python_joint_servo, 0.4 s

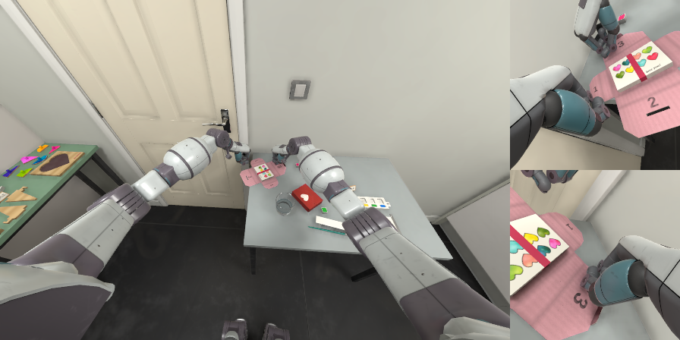R joints 51 14 -41 61 40 -52 -21, 845 -55 796, 10 -9 -99, 73 68 1, 0, tips 47 79 126, 30 53 79, 7 50 80. L joints 52 31 -49 73 61 -54 -27, 793 165 827, 5 6 -100, -65 76 1, 0, tips 47 -78 127, 30 -53 79, 8 -50 80. Torso joints 561. Base. Camera 115 9 1539, 66 8 -75, 12 -99 0
right.servo_j([0.889, 0.243, -0.709, 1.070, 0.703, -0.912, -0.369])
right.gripper.move(0.000)
right.move_thumb(0.047, 0.079, 0.126)
right.move_index(0.030, 0.053, 0.079)
right.move_middle(0.007, 0.050, 0.080)
left.servo_j([0.910, 0.541, -0.857, 1.272, 1.066, -0.939, -0.463])
left.gripper.move(0.000)
left.move_thumb(0.047, -0.078, 0.127)
left.move_index(0.030, -0.053, 0.079)
left.move_middle(0.008, -0.050, 0.080)
torso.move(0.561)
base.move(0.000, 0.000, 0.000)

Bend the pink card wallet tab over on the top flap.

right.servo_j([0.890, 0.242, -0.711, 1.066, 0.699, -0.911, -0.370])
right.move_thumb(0.046, 0.082, 0.126)
right.move_index(0.030, 0.053, 0.080)
left.servo_j([0.898, 0.552, -0.858, 1.215, 1.164, -0.901, -0.709])
left.move_thumb(0.046, -0.080, 0.126)
left.move_index(0.030, -0.052, 0.080)
